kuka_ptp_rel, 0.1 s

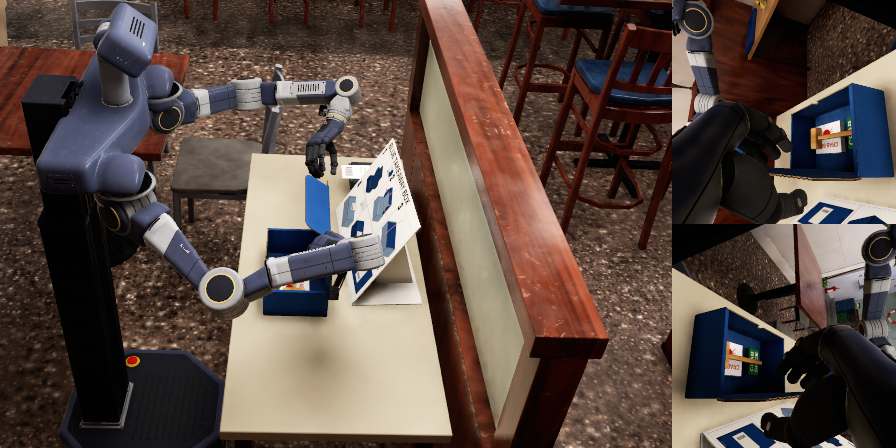R joints 37 78 -59 50 114 -115 -133, 530 -203 233, 20 49 -85, -85 52 10, 39, tips 15 20 124, 21 74 125, 4 75 125, -12 75 122, -27 77 109. L joints 40 82 -70 54 126 -108 -132, 525 184 240, 21 -51 -83, 84 53 -12, 40, tips 15 -19 125, 21 -74 126, 4 -75 125, -12 -75 122, -28 -77 109. Torso joints 577. Base. Camera 433 -1498 1362, 6 79 -61, 100 -3 7

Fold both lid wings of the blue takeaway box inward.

R: GRIP(39.6)
L: PTP_REL {A1 -0.28, A2 0.08, A3 -0.04, A4 -0.49, A5 -0.22, A6 -0.23, A7 -0.29}
L: GRIP(39.9)
